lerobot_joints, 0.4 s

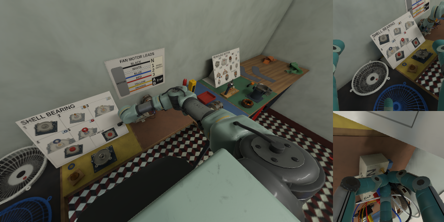R joints 71 18 -101 80 57 -86 124, 653 -125 64, 61 -22 -76, 72 -25 65, 2, tips 0 -8 142, 9 1 145, -10 -1 145. L joints -31 45 79 110 -89 101 -152, 283 511 375, 80 -54 -25, -50 -84 21, 142, tips 0 82 147, 71 -41 147, -71 -41 147. Torso joints 444. Base. Head -33 48. Camera 91 -40 676, 57 -37 -74, -54 -84 0
{"right_j1.pos": 71.1, "right_j2.pos": 18.2, "right_j3.pos": -101.2, "right_j4.pos": 79.9, "right_j5.pos": 56.7, "right_j6.pos": -86.1, "right_j7.pos": 124.5, "right_grip.pos": 2, "right_thumb_x.pos": 0.0, "right_thumb_y.pos": -8.3, "right_thumb_z.pos": 142.3, "right_index_x.pos": 9.5, "right_index_y.pos": 0.6, "right_index_z.pos": 144.8, "right_middle_x.pos": -9.7, "right_middle_y.pos": -0.9, "right_middle_z.pos": 145.0, "left_j1.pos": -31.4, "left_j2.pos": 45.3, "left_j3.pos": 78.8, "left_j4.pos": 110.1, "left_j5.pos": -89.4, "left_j6.pos": 100.5, "left_j7.pos": -152.4, "left_grip.pos": 100, "left_thumb_x.pos": 0.0, "left_thumb_y.pos": 82.0, "left_thumb_z.pos": 146.6, "left_index_x.pos": 71.1, "left_index_y.pos": -41.1, "left_index_z.pos": 146.5, "left_middle_x.pos": -71.1, "left_middle_y.pos": -41.1, "left_middle_z.pos": 146.5, "t1.pos": 443.8, "forward.pos": 0.0, "left.pos": 0.0, "turn_left.pos": 0.0, "pan.pos": -32.8, "tilt.pos": 47.5}

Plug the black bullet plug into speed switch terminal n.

{"right_j1.pos": 70.6, "right_j2.pos": 17.9, "right_j3.pos": -101.1, "right_j4.pos": 78.6, "right_j5.pos": 56.4, "right_j6.pos": -85.0, "right_j7.pos": 123.6, "right_grip.pos": 0, "right_thumb_x.pos": 0.0, "right_thumb_y.pos": -3.6, "right_thumb_z.pos": 139.6, "right_index_x.pos": -6.4, "right_index_y.pos": -3.4, "right_index_z.pos": 135.5, "right_middle_x.pos": 7.2, "right_middle_y.pos": -3.8, "right_middle_z.pos": 135.6, "left_j1.pos": -31.4, "left_j2.pos": 45.3, "left_j3.pos": 78.7, "left_j4.pos": 110.1, "left_j5.pos": -89.4, "left_j6.pos": 100.5, "left_j7.pos": -152.4, "left_grip.pos": 100, "left_thumb_x.pos": 0.0, "left_thumb_y.pos": 82.0, "left_thumb_z.pos": 146.6, "left_index_x.pos": 71.1, "left_index_y.pos": -41.1, "left_index_z.pos": 146.5, "left_middle_x.pos": -71.1, "left_middle_y.pos": -41.1, "left_middle_z.pos": 146.5, "t1.pos": 443.8, "forward.pos": 0.0, "left.pos": 0.1, "turn_left.pos": 0.0, "pan.pos": -32.7, "tilt.pos": 47.5}
